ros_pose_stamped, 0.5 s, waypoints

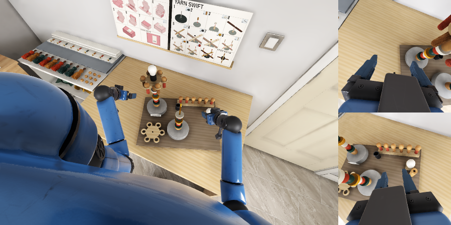R 568 16 189, 54 46 -70, 65 -76 0, 42. L 476 487 213, 63 13 -77, 19 -98 0, 94. Base. Camera 92 29 874, 48 23 -85, 43 -90 0
right_pose: {position: {x: 0.5682, y: 0.0159, z: 0.1894}, orientation: {x: -0.867, y: -0.318, z: -0.361, w: 0.132}}
right_gripper: {position: 0.0418}
left_pose: {position: {x: 0.4759, y: 0.4873, z: 0.2129}, orientation: {x: -0.936, y: -0.090, z: -0.339, w: 0.034}}
left_gripper: {position: 0.0940}
base: {forward: 0.0000, left: 0.0000, turn_left: 0.000}

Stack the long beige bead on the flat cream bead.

right_pose: {position: {x: 0.6442, y: -0.0241, z: 0.1210}, orientation: {x: -0.883, y: -0.274, z: -0.363, w: 0.114}}
left_pose: {position: {x: 0.4763, y: 0.4873, z: 0.2129}, orientation: {x: -0.936, y: -0.090, z: -0.339, w: 0.034}}
